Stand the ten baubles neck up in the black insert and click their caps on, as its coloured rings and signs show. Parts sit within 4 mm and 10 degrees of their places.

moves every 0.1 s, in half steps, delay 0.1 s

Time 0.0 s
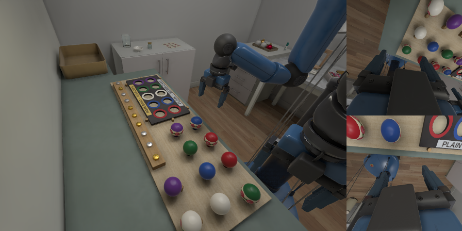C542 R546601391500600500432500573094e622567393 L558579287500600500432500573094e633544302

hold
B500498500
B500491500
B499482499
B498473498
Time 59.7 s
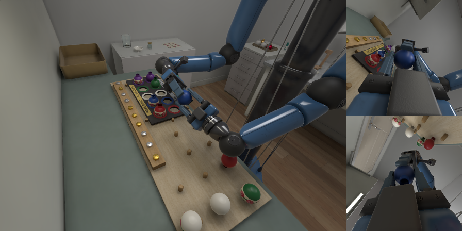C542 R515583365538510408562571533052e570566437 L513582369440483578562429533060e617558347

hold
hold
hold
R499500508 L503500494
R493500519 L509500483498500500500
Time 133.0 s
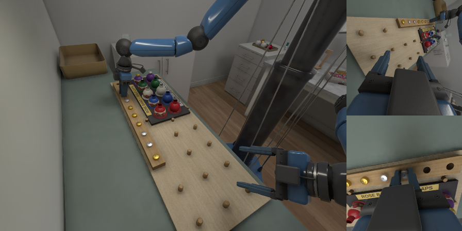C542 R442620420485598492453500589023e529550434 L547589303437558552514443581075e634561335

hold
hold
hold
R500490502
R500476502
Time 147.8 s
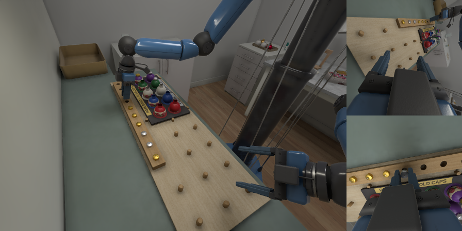C542 R449612407484598492454500589023e536554429 L547589303437558552514443581075e634561335

R551446531
R567462544
R579480550
R585494551
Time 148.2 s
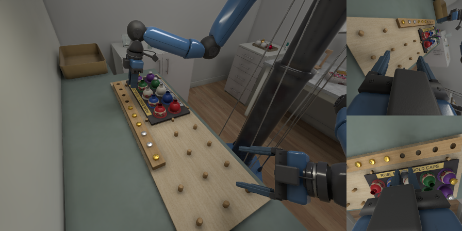C542 R459600413484598492454500589023e545559433 L547589303437558552514443581075e634561335

R583500551
R579502548
R570504542
R559504535
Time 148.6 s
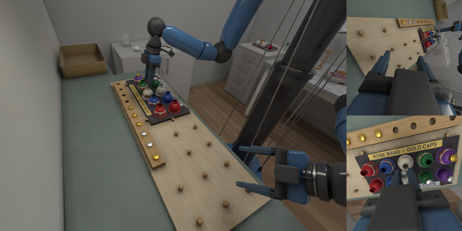C542 R477599424484598492454500589023e562565438 L547589303437558552514443581075e634561335

R546506528
R537508523
R524510514
R511510508
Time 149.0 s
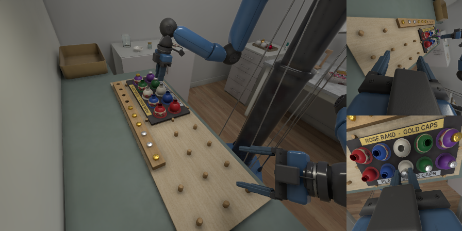C542 R488600431484598492454500589023e574566439 L547589303437558552514443581075e634561335

R504506503
R502502500
hold
hold
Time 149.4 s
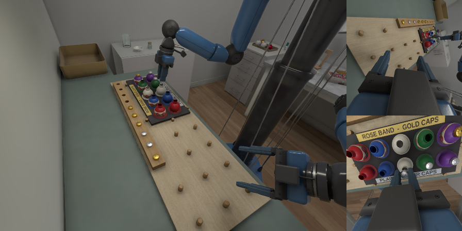C542 R490602432484598492454500589023e576567440 L547589303437558552514443581075e634561335

hold
R500504500
R498510500
R500512500
R500510500
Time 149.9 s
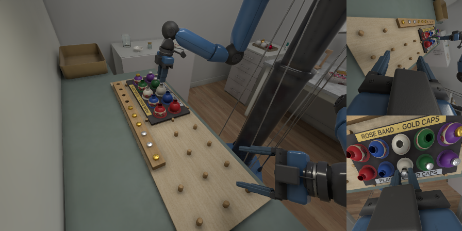C542 R490603432484598492454500589023e576567440 L547589303437558552514443581075e634561335

R500512500
R500516500
R500518500
R500518500
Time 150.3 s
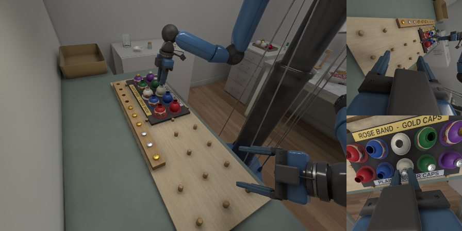C542 R490606432485598492454500589023e576567440 L547589303437558552514443581075e634561335

R500516500
R500512502
hold
R502502500
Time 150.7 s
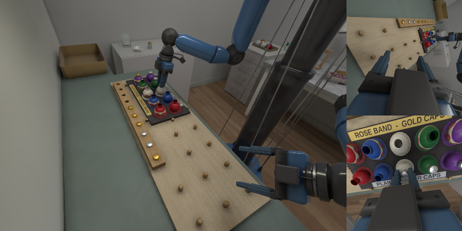C542 R489610432484598492454500589023e577567440 L547589303437558552514443581075e634561335

hold
hold
R500502500
R500504500500500500510
R500502500500500500508
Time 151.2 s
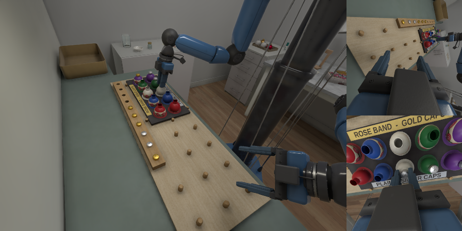C542 R490610432484598492454500589023e577567440 L547589303437558552514443581075e634561335

hold
hold
R498498500
R490488496
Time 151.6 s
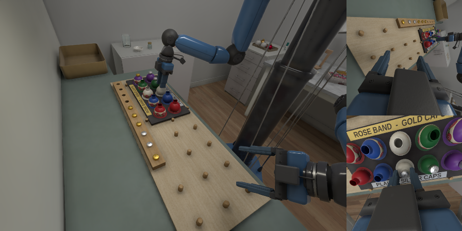C542 R490610432484598492454500589031e577567440 L547589303437558552514443581075e634561335

R485480491
R489486494
hold
hold
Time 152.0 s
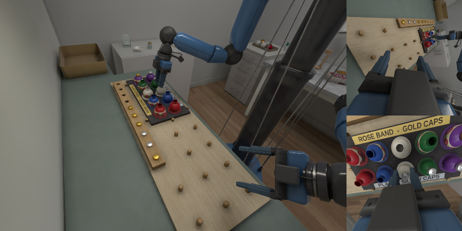C542 R487608431484598492454500589031e575566440 L547589303437558552514443581075e634561335

R500498500500500500483
hold
hold
hold
hold
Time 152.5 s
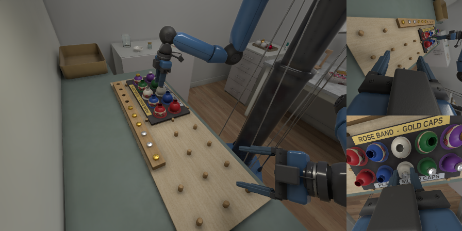C542 R487607431485598492454500589028e574566439 L547589303437558552514443581075e634561335

hold
hold
R500506500
R500514500
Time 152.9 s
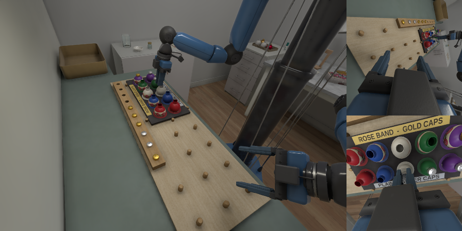C542 R487608431484598492454500589014e574566439 L547589303437558552514443581075e634561335

R502516500
R502524500
R500526500
R502528502
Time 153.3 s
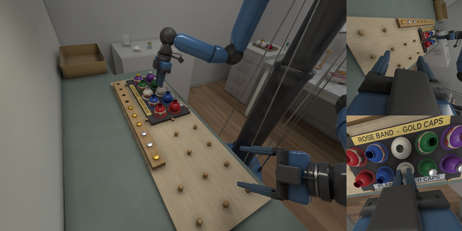C542 R487608430483598492454499589014e574566439 L547588303437558552514443581075e634561335

R502528502
R502526502
R502518500
R502508500
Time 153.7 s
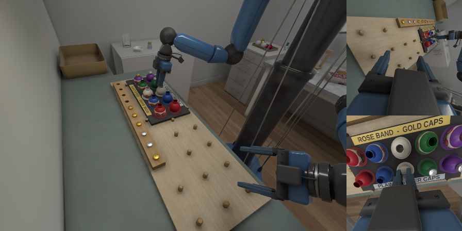C542 R487608431484598492454499589014e574566439 L547589303437558552514443581075e634561335

R502502502
R500496500500500500517
R500496500500500500500
hold
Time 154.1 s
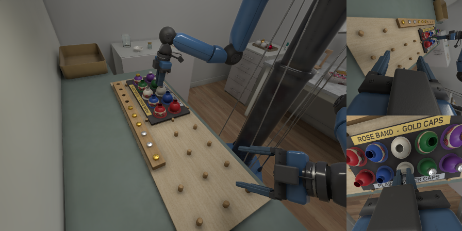C542 R487608431485599492454500589014e574567440 L547589303437558552514443581075e634561335

R502498500
hold
hold
R500502500
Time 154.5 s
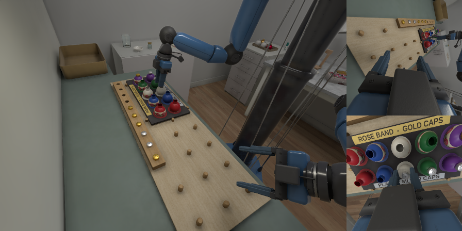C542 R487608431485598492454500589031e574567439 L547589303437558552514443581075e634561335

R509510506
R517518509
R513514506
hold
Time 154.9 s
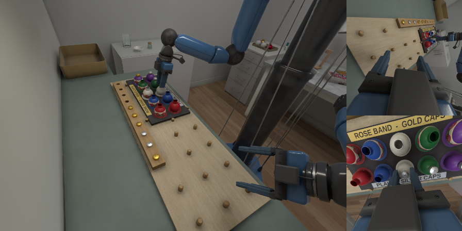C542 R489610432485599492454500589031e577567440 L547589303437558552514443581075e634561335

hold
R498500500500500500469
hold
hold
